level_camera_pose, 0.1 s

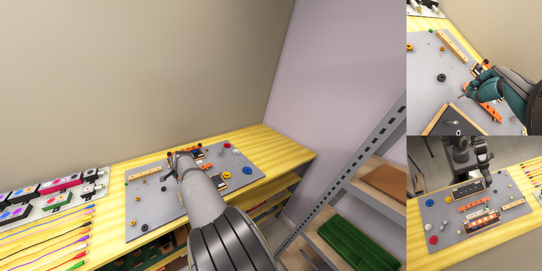R -127 510 425, 0 100 0, -44 0 90, 0, tips 13 34 104, 20 44 106, 5 44 105. Base. Camera 624, 0 55 83, 100 0 0
R468628356500600500456500590000t500500500i500500500m500500500 B500500500

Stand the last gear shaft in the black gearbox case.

R482628352500600500456500590000t500502500i500499500m500499500
